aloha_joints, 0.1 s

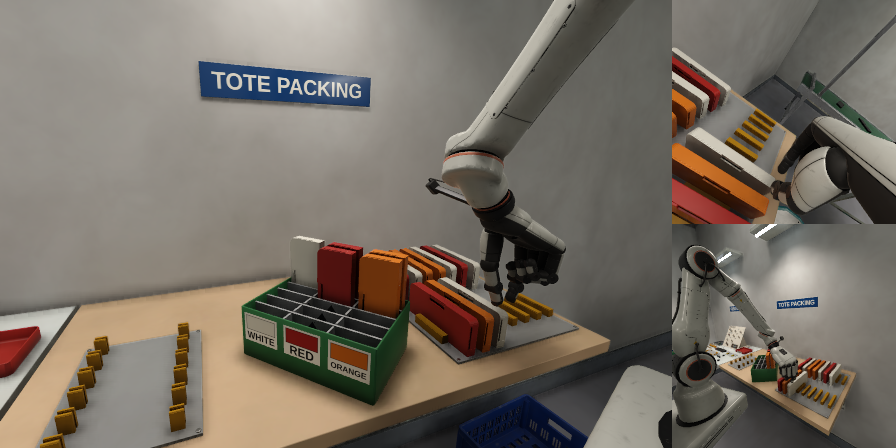R joints 16 7 135 -67 62 113, 388 -238 112, 0 -1 -100, -33 -94 1, 3, tips 21 48 176, 22 84 178, 9 62 106, -14 57 94, -30 56 85. Torso joints 542. Base. Camera 146 399 395, 74 -63 -24, -64 -77 2
[0.284, 0.129, 2.353, -1.163, 1.074, 1.971, 0.02, 0.021, 0.048, 0.176, 0.022, 0.084, 0.178, 0.009, 0.062, 0.106, -0.014, 0.057, 0.094, -0.030, 0.056, 0.085, 0.542, 0.000, 0.000, 0.000]

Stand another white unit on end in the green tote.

[0.293, 0.169, 2.356, -1.171, 1.035, 2.021, 0.06, 0.021, 0.045, 0.176, 0.021, 0.088, 0.178, 0.009, 0.062, 0.106, -0.014, 0.057, 0.094, -0.030, 0.056, 0.084, 0.542, 0.000, 0.000, 0.000]
